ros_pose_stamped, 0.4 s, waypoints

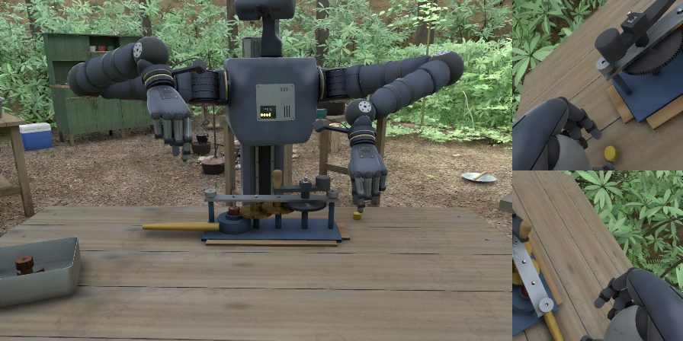R 518 -293 182, 0 0 -100, 95 33 0, 23, tips 15 20 124, 15 74 125, 6 44 74, -10 40 66, -22 39 60. L 517 106 39, 0 0 -100, -98 21 0, 20, tips 15 -22 124, 15 -71 125, 6 -44 74, -10 -40 66, -21 -39 60. Base. Camera 1305 -274 360, -95 17 -27, 18 98 -1
right_pose: {position: {x: 0.5184, y: -0.2932, z: 0.1820}, orientation: {x: -0.581, y: -0.814, z: 0.000, w: 0.001}}
right_gripper: {position: 0.0234}
right_thumb: {thumb_x: 0.0147, thumb_y: 0.0202, thumb_z: 0.1242}
right_index: {index_x: 0.0153, index_y: 0.0736, index_z: 0.1249}
right_middle: {middle_x: 0.0063, middle_y: 0.0436, middle_z: 0.0743}
right_ring: {ring_x: -0.0098, ring_y: 0.0404, ring_z: 0.0661}
right_little: {little_x: -0.0217, little_y: 0.0387, little_z: 0.0596}
left_pose: {position: {x: 0.5173, y: 0.1060, z: 0.0391}, orientation: {x: -0.628, y: 0.778, z: 0.000, w: 0.001}}
left_gripper: {position: 0.0204}
left_thumb: {thumb_x: 0.0148, thumb_y: -0.0221, thumb_z: 0.1245}
left_index: {index_x: 0.0152, index_y: -0.0711, index_z: 0.1253}
left_middle: {middle_x: 0.0060, middle_y: -0.0438, middle_z: 0.0745}
left_ring: {ring_x: -0.0096, ring_y: -0.0403, ring_z: 0.0662}
left_little: {little_x: -0.0211, little_y: -0.0394, little_z: 0.0596}
base: {forward: 0.0000, left: 0.0000, turn_left: 0.000}

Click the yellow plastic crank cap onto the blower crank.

right_pose: {position: {x: 0.5185, y: -0.2933, z: 0.1819}, orientation: {x: -0.581, y: -0.814, z: 0.000, w: 0.001}}
right_gripper: {position: 0.0236}
right_thumb: {thumb_x: 0.0148, thumb_y: 0.0200, thumb_z: 0.1243}
right_middle: {middle_x: 0.0060, middle_y: 0.0434, middle_z: 0.0744}
right_ring: {ring_x: -0.0099, ring_y: 0.0401, ring_z: 0.0655}
right_little: {little_x: -0.0215, little_y: 0.0386, little_z: 0.0596}
left_pose: {position: {x: 0.5171, y: 0.1051, z: 0.0235}, orientation: {x: -0.628, y: 0.778, z: 0.000, w: 0.001}}
left_gripper: {position: 0.0187}
left_thumb: {thumb_x: 0.0148, thumb_y: -0.0245, thumb_z: 0.1245}
left_index: {index_x: 0.0152, index_y: -0.0692, index_z: 0.1253}
left_middle: {middle_x: 0.0057, middle_y: -0.0439, middle_z: 0.0740}
left_ring: {ring_x: -0.0097, ring_y: -0.0404, ring_z: 0.0664}
left_little: {little_x: -0.0205, little_y: -0.0394, little_z: 0.0596}
